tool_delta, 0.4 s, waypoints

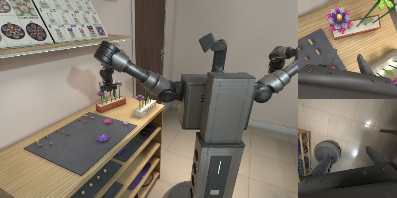R 883 470 1297, 0 100 0, 100 0 1, 110. L -278 502 1258, -7 94 34, 93 -6 35, 63. Base. Camera 654, 0 38 92, 100 -1 0

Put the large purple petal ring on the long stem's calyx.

R500500500 L372444526472500537500 B500500500
